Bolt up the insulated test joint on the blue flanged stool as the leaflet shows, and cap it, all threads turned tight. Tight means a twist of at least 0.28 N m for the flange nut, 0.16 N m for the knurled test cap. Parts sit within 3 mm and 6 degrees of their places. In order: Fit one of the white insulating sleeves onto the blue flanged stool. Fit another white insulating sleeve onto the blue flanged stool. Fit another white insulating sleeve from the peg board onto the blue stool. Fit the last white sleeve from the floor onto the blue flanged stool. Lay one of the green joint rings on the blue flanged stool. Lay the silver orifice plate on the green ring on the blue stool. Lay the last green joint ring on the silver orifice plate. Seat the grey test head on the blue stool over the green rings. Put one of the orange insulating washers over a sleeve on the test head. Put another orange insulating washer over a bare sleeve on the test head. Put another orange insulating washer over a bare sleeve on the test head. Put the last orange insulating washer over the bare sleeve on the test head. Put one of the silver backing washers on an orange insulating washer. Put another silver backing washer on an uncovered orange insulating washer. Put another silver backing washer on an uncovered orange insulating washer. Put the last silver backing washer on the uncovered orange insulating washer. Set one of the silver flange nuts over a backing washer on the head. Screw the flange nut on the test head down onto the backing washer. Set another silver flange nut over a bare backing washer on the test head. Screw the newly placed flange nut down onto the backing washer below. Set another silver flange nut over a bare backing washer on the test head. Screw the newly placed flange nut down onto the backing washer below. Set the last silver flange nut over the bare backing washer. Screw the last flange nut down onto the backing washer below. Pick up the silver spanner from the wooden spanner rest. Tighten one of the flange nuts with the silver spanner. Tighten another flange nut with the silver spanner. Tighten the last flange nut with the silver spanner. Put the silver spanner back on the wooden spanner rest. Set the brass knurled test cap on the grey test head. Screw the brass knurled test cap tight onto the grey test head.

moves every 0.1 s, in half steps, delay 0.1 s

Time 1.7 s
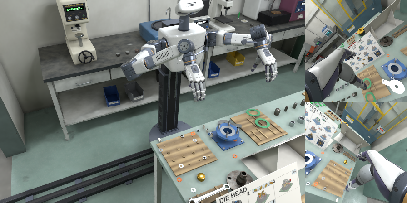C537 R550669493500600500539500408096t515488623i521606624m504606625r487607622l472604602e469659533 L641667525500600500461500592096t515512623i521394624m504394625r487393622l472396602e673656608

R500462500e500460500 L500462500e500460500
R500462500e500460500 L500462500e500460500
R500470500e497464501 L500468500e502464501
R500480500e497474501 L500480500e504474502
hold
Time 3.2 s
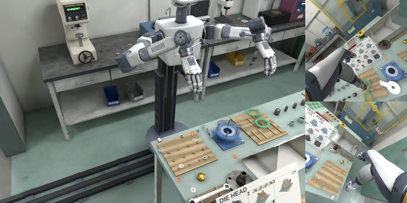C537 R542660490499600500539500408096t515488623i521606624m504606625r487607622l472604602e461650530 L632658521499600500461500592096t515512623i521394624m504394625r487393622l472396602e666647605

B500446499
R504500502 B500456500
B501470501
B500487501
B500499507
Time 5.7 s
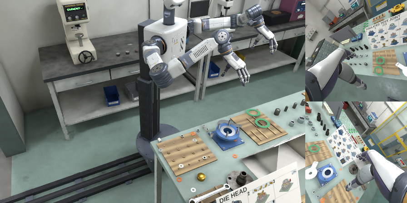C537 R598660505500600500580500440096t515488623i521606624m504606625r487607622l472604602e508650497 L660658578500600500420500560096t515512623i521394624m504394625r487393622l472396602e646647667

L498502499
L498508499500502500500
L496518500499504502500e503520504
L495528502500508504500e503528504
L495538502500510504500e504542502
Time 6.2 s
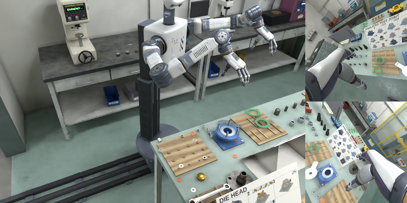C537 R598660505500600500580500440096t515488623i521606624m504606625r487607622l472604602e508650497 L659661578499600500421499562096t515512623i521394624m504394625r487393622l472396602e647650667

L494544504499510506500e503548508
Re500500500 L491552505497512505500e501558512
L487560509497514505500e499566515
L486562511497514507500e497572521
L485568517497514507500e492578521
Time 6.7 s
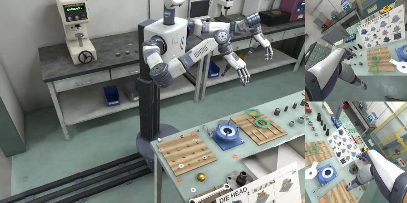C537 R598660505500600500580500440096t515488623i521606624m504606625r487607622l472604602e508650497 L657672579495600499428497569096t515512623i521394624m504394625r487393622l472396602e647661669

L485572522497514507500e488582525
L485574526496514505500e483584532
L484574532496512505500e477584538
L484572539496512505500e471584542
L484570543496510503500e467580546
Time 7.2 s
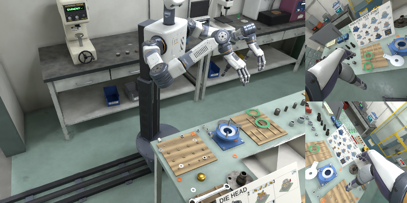C537 R598660505500600500580500440096t515488623i521606624m504606625r487607622l472604602e508650497 L653691586489599496437496577096t515512623i521394624m504394625r487393622l472396602e642685678

L484570548496508503500e461578550
L485566550497506501500e457572553
L485562555498506499500e453564555
L484560557500506496500e451558556
L485556559501504494500e450550558
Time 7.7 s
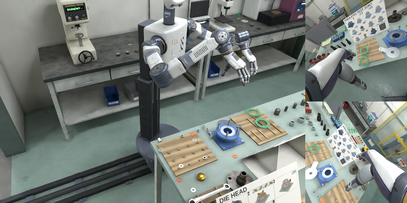C537 R598660505500600500580500440096t515488623i521606624m504606625r487607622l472604602e508650497 L649707599489599494442499581096t515512623i521394624m504394625r487393622l472396602e631702692

L485550559501504494500e449542555
L484542557503502495500e453534553
L485538555504502495500e454526549
L487532551505502494500e456520545
L486528547505502494500e460514543
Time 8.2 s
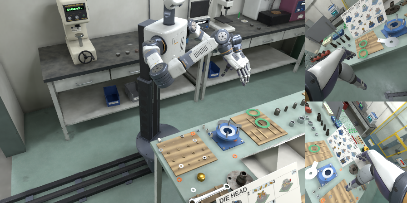C537 R598660505500600500580500440096t515488623i521606624m504606625r487607622l472604602e508650497 L646717613494600496443500582096t515512623i521394624m504394625r487393622l472396602e620710705

L487522540505502494500e467510537
L490520535505502494500e471508533
L492514530504502495500e476506526
L493510523504502497500e481504522
L495506515502502496500
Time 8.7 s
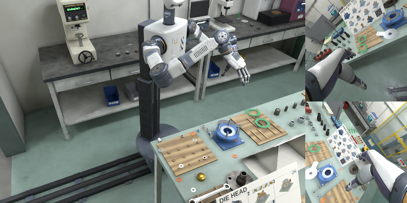C537 R598660505500600500580500440096t515488623i521606624m504606625r487607622l472604602e508651497 L644722621499600499445500583096t515512623i521394624m504394625r487393622l472396602e613712713

L497504507
hold
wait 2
R502502501
R504506506503498499500
R509512513508494497500
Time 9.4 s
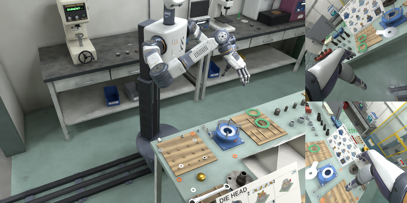C537 R598660505500600500580500440096t515488623i521606624m504606625r487607622l472604602e508651497 L643722622500600500445500584096t515512623i521394624m504394625r487393622l472396602e612711714

R516520521515492496500
R523526531520488494500e498512499
R528532542526486492500e496516498
R530536552532484489500e496524498
R533538560540484486500e501532498
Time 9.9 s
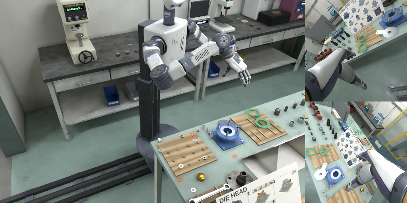C537 R603665511503599513585504447096t515488623i521606624m504606625r487607622l472604602e508653497 L643722622500600500445500584096t515512623i521394624m504394625r487393622l472396602e612712714

R536538568547484485500e498536499
R536532573554486484500e502538501
R536526577560490482500e499546502
R535516579568494479500e496550503
R534502576575498478500e494550504
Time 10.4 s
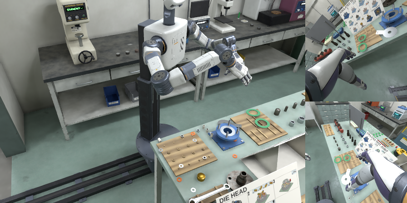C537 R613674532513582556592512462096t515488623i521606624m504606625r487607622l472604602e508665497 L643722622500600500445500584096t515512623i521394624m504394625r487393622l472396602e612711714

R532484567586506477500e487554505
R531460555596514480500e488558507 L500500500
R526432539610520484500e487558509
R517402519625524489500e481560511
R504380491640526494500
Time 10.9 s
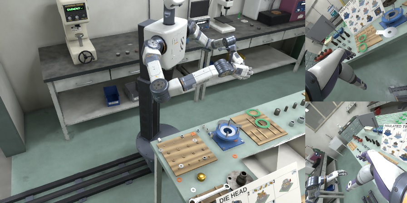C537 R621662547529515594592524468096t515488623i521606624m504606625r487607622l472604602e505678499 L643722622500600500445500584096t515512623i521394624m504394625r487393622l472396602e612711714

R490376455650524501500
R477386418659520506500
R470412386665514508500
R463450365667510509500
R458494356665506508500
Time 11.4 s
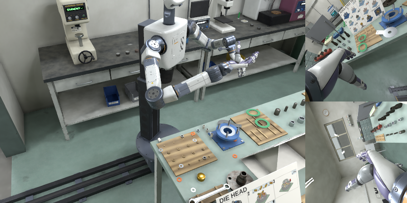C537 R618634532544424547587549497096t515488623i521606624m504606625r487607622l472604602e499689502 L643722622500600500445500584096t515512623i521394624m504394625r487393622l472396602e612711714

R455534354667504509500
R451572366663504507500e459554529
R448606386659506506500e458546528
R445636411657508506500
R445652443651510508500
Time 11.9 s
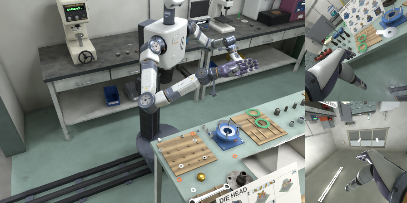C537 R606648492549450428586513549096t515488623i521606624m504606625r487607622l472604602e487703510 L643722622500600500445500584096t515512623i521394624m504394625r487393622l472396602e612711714

R446660474642512508500e461532526
R445658503633514510500e463524522
R443650526623518512500e465518518
R443632541613522514500e470514517
R439620553602524518500e473510516
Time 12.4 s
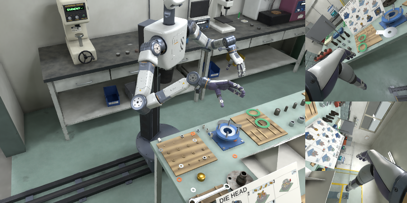C537 R592690490539549422592470527096t515488623i521606624m504606625r487607622l472604602e478709515 L643722622500600500445500584096t515512623i521394624m504394625r487393622l472396602e612712714

R438602559591524519500e473508514
R439588562581524521500e476506513
R442572561570524520500e480506510
R446558556560522522500e482504509
R449548551550520520500e485504508
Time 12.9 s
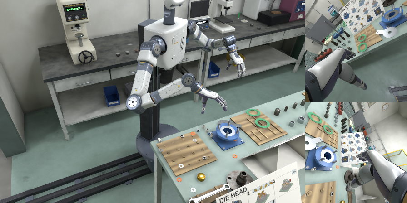C537 R578712505519592465597477491096t515488623i521606624m504606625r487607622l472604602e473711518 L643722622500600500445500584096t515512623i521394624m504394625r487393622l472396602e612711714

R457534544542518518500e488502507
R462528537532514516500e488502506
R471518528523510513500e492500503
R481512517515506510500e496500500
R491504509508504506500
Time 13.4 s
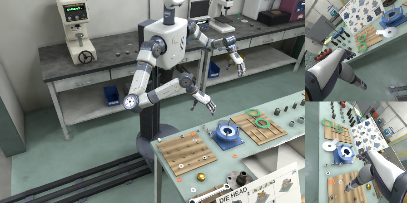C537 R567722517502600497596498473096t515488623i521606624m504606625r487607622l472604602e469711520 L643722622500600500445500584096t515512623i521394624m504394625r487393622l472396602e612712714

hold
hold
hold
hold
Ri499500500m500487500r500495501
Ri497500500m500461491r500472499l501485506
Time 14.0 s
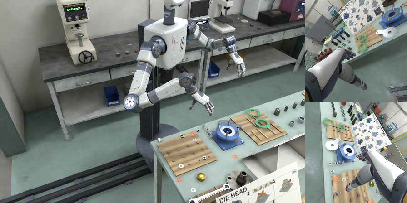C537 R566722518500600500596500471096t515488623i521606624m504606625r487607622l472604602e469711520 L643722622500600500445500584096t515512623i521394624m504394625r487393622l472396602e612712714

Ri495500500m501444468r501440477l505454502
Ri495500500m502455454r502443452l507438477
Rm502479461r505469448l506455454
Rr502494470l504484459
Rr500500490l501499482
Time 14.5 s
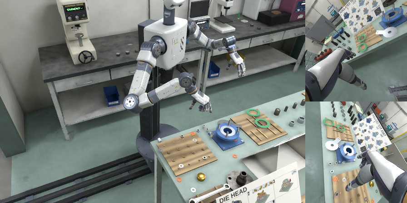C537 R566722518500600500596500471072t515488623i515605624m506544577r490540571l478538572e469711520 L643722622500600500445500584096t515512623i521394624m504394625r487393622l472396602e612712714

Rr500500498
Rr500500498l501500498
Rr500500499
hold
Rl500500499
Rl500500499
hold
R501506503500496500500t500503501i500498501
R505514507501490498500
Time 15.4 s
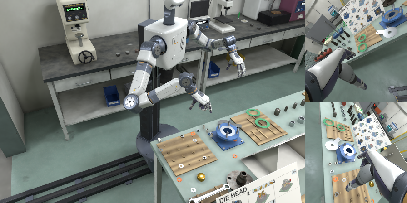C537 R566722518500600500596500472072t515488623i515605624m506543575r490540566l479539560e469711520 L643722622500600500445500584096t515512623i521394624m504394625r487393622l472396602e612712714

R508522511501484498500t500504501i500495501
R510526511500482500500t500507502i500489503m500500499r500500499l500501499
R509526513500482500500t500503501i500496501m499500500r499500500
R509526513500482500500t500511502i500489502m500500499r500500499l500500499
R509524513500482500500t500500499i500500499m500500501r500500501l500500501
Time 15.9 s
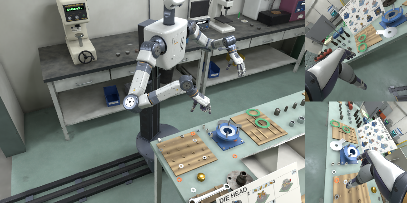C537 R568728521500600500599500485060t515495625i515596626m506543574r490540566l479539559e469712521 L643722622500600500445500584096t515512623i521394624m504394625r487393622l472396602e612712714

R510524511500482500500t500500499i500500499
R510526511500482500500t500499499i500502499
R512526512501482498500t499503499i500498499
R509526513500482500500t499504500i500497500m500500499l500500499
R509524513500482500500t500504500i500496500
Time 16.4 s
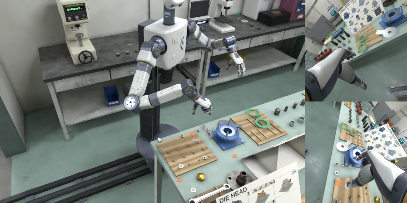C537 R570733523500600500600500499055t515499625i515593626m506543575r490540567l479539560e469713522 L643722622500600500445500584096t515512623i521394624m504394625r487393622l472396602e612712714

R509524513500482500500t500505500i500495500
R510524511500482500500
R510526511500482500500t500504500i500496500
R510526511500482500500t500504500i500496500
R509526513501482498500t500504500i500495500
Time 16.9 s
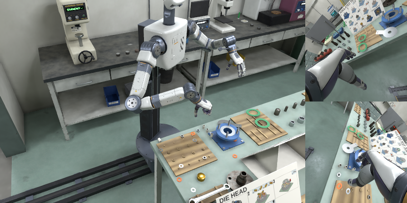C537 R573740527500600500599500516044t515506624i515586626m506543574r490540567l478539559e471715522 L643722622500600500445500584096t515512623i521394624m504394625r487393622l472396602e612712714

R511524514501482498500t500504500i500496500
R509524513500482500500t500504500i500495500
R510524511500482500500t500504500i500496500
R510526511500482500500t500504500i500495500
R510526511500482500500t500503500i500496500
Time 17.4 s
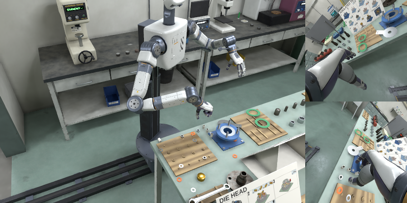C537 R575746530500600500595500531034t515512624i515579626m506543574r490540567l478539559e474716523 L643722622500600500445500584096t515512623i521394624m504394625r487393622l472396602e612712714

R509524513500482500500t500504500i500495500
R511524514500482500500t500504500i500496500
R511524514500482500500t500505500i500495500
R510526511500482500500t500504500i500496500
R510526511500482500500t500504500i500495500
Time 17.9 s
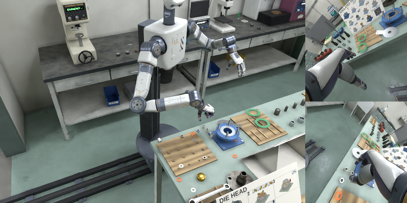C537 R578752533500600500589500545025t515518624i515572626m506543574r490540567l478539559e478718523 L643722622500600500445500584096t515512623i521394624m504394625r487393622l472396602e612712714

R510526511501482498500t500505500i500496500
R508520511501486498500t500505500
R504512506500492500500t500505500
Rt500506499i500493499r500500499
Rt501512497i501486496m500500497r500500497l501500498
